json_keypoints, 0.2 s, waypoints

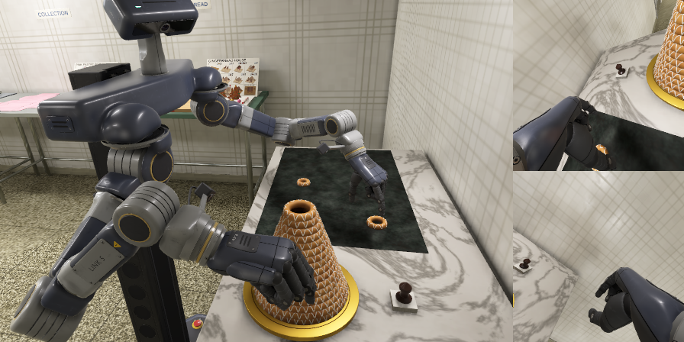R 416 -422 243, 43 0 -90, 90 0 43, 12, tips 15 28 124, 15 67 126, 7 43 74, -10 40 66, -22 39 59. L 559 74 107, 2 -1 -100, -76 66 -2, 57, tips 15 2 125, 15 -96 125, 7 -43 74, -10 -40 66, -21 -39 59. Base. Camera 456 -782 617, -21 88 -43, 98 21 -5
{"right": {"points": [363.5, -422.4, 350.7, 401.0, -422.5, 235.5, 430.1, -422.5, 249.5], "thumb": [14.6, 28.0, 124.0], "index": [14.7, 67.0, 125.7], "middle": [6.5, 43.5, 74.2], "ring": [-10.1, 40.1, 65.9], "little": [-21.7, 38.9, 59.4]}, "left": {"points": [557.3, 75.7, 226.7, 530.3, 99.2, 105.9, 588.4, 48.8, 107.6], "thumb": [14.6, 2.3, 124.7], "index": [14.5, -96.0, 125.4], "middle": [6.7, -43.3, 74.2], "ring": [-9.7, -39.9, 66.1], "little": [-21.1, -39.5, 59.5]}, "base": [0.0, 0.0, 0.000]}

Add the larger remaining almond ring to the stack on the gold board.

{"right": {"points": [363.6, -422.4, 350.7, 401.0, -422.6, 235.5, 430.0, -422.5, 249.5], "thumb": [14.8, 28.4, 124.1], "index": [14.5, 66.7, 125.6], "middle": [6.5, 42.8, 73.4], "little": [-21.1, 39.7, 58.6]}, "left": {"points": [577.5, 104.8, 190.2, 549.0, 127.1, 69.4, 610.0, 79.5, 71.0], "thumb": [14.7, 3.0, 124.7], "index": [14.6, -95.7, 125.5], "middle": [6.7, -43.3, 74.3], "ring": [-9.8, -39.8, 66.0], "little": [-20.8, -39.5, 59.6]}, "base": [0.0, 0.2, 0.000]}
